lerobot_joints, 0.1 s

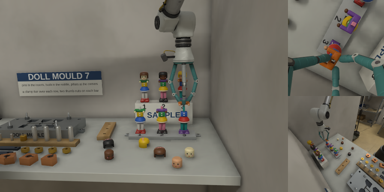R joints 36 98 -73 102 89 -54 24, 307 -668 137, -1 0 -100, 95 -32 0, 19, tips 0 -19 199, 11 7 199, -14 7 199. Torso joints 531. Base. Camera -541 -339 344, 96 -20 -20, -21 -98 -3
{"j1.pos": 36.2, "j2.pos": 98.0, "j3.pos": -72.5, "j4.pos": 101.8, "j5.pos": 88.6, "j6.pos": -53.7, "j7.pos": 24.2, "grip.pos": 11, "thumb_x.pos": 0.0, "thumb_y.pos": -18.9, "thumb_z.pos": 199.4, "index_x.pos": 11.3, "index_y.pos": 6.9, "index_z.pos": 199.2, "middle_x.pos": -13.9, "middle_y.pos": 7.3, "middle_z.pos": 198.8, "t1.pos": 530.9, "forward.pos": 0.0, "left.pos": 0.0, "turn_left.pos": 0.0}

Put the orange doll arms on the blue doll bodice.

{"j1.pos": 36.2, "j2.pos": 97.7, "j3.pos": -72.6, "j4.pos": 101.2, "j5.pos": 89.2, "j6.pos": -53.7, "j7.pos": 23.5, "grip.pos": 2, "thumb_x.pos": 0.0, "thumb_y.pos": -16.5, "thumb_z.pos": 198.4, "index_x.pos": 10.0, "index_y.pos": 4.8, "index_z.pos": 198.7, "middle_x.pos": -12.9, "middle_y.pos": 5.9, "middle_z.pos": 198.7, "t1.pos": 530.9, "forward.pos": 0.1, "left.pos": 0.1, "turn_left.pos": 0.0}
